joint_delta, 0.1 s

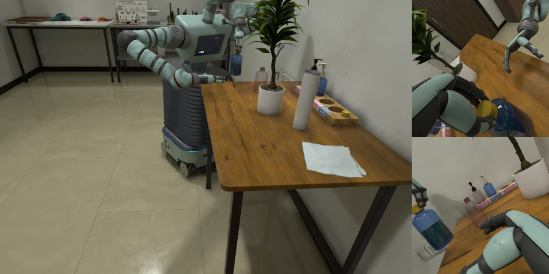R joints 70 94 -74 117 1 47 125, 458 -171 804, -47 86 -20, 87 48 0, 81, tips 13 -8 104, 17 86 105, 4 86 105. L joints 129 53 -69 132 110 -97 111, 428 -11 915, 0 0 -100, -86 51 0, 21, tips 13 -22 104, 20 -55 106, 5 -55 105. Torso joints 69. Base. Camera 1462 -926 1180, -71 50 -49, 57 82 2

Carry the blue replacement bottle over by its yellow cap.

R500500500501498501500500t500500500m500501500 L503488496493496499505486t502480493i498511497m500510496
